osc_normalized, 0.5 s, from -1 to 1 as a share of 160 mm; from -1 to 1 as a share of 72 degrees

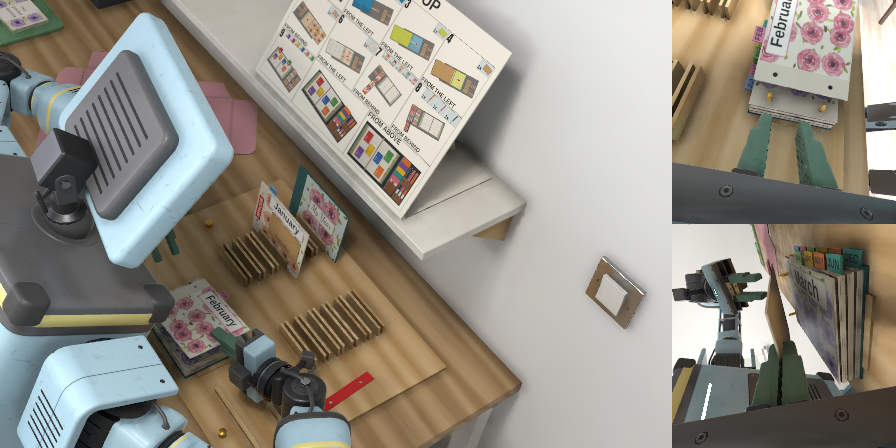R 334 -93 86, -18 97 -18, 0 -18 -98, 1. L 342 119 90, 1 -73 -69, -100 -1 -1, 24. Base. Camera -156 -919 1380, 45 53 -72, 82 -56 10

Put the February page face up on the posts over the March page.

[0.003, 0.140, -0.045, 0.000, 0.000, 0.000, 1.00, 0.431, 0.241, -0.058, -0.150, 0.042, 0.006, 0.56, 0.000, 0.000, 0.000]
